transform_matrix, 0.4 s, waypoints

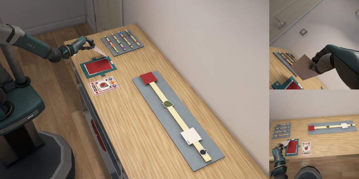R 47 577 139, 0 72 -69, 0 69 72, 0, tips 15 39 124, 21 53 125, 4 52 125. Base. Camera 1122 -24 1063, -52 45 -73, 65 76 0
matrix: -1.000 0.001 0.002 0.047 0.002 0.694 0.720 0.577 0.000 0.720 -0.694 0.139; gripper: 0.000; thumb: 0.015 0.039 0.124; index: 0.021 0.053 0.125; middle: 0.004 0.052 0.125
base: 0.000 0.000 0.000

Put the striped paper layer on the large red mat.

matrix: -1.000 0.001 0.004 0.048 0.003 0.694 0.720 0.577 -0.002 0.720 -0.694 0.139; thumb: 0.015 0.043 0.123; index: 0.020 0.050 0.124; middle: 0.004 0.051 0.125
base: -0.091 0.009 -0.202
